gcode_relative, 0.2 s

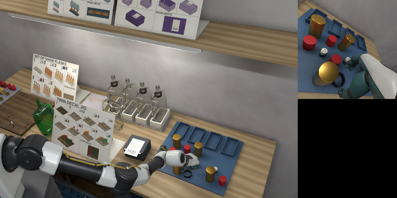R 254 -758 61, 0 1 -100, 65 -76 -1, 57, tips 15 11 125, 24 83 125, 7 83 125, -10 40 66, -22 39 59. Base. Camera -659 -628 1328, 76 3 -65, -3 -100 -8

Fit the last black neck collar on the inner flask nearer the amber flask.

G91 G1 X0.4 Y0.2 Z-20.5 A0.0 B0.0 C0.0 S57.0
